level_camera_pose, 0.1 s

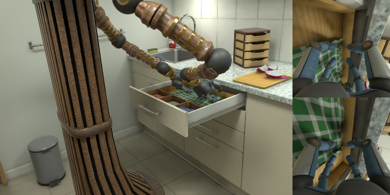R 386 587 1527, 66 62 42, 75 -55 -37, 57, tips 0 -38 179, 38 0 179, 0 38 179, -38 0 179. L 264 587 1722, 67 61 42, -1 -56 83, 57, tips 0 39 179, 38 0 179, 0 -38 179, -38 0 179. Base. Camera 1413, -3 35 93, 100 8 0
R597647632566562542575445463057t500500500i500500500m500500500r500500500 L566647681567561542499444583057t500500500i500500500m500500500r500500500 B500500500

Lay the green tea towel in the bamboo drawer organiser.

R595645631566562542575445463057t500501500 L565646680566562542499445583057
